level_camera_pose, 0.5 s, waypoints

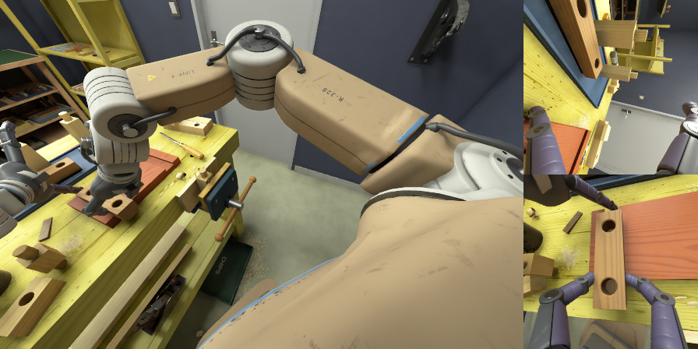R -358 370 236, -56 83 4, 41 23 88, 39, tips 0 -29 145, 0 27 146. L -533 316 327, -39 29 87, -26 -95 20, 126, tips 0 102 126, 0 -100 131. Base. Head -40 48. Camera 1322, 0 74 67, 100 0 0
R411593309444583504541523588039t500500500i500500500 L367579332461529587474405520126t500500500i500500500 B500500500 E500500

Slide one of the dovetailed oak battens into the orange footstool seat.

R410593309444583504542524588024t500527491i500461482 L364579324461523589474404513126i500486481
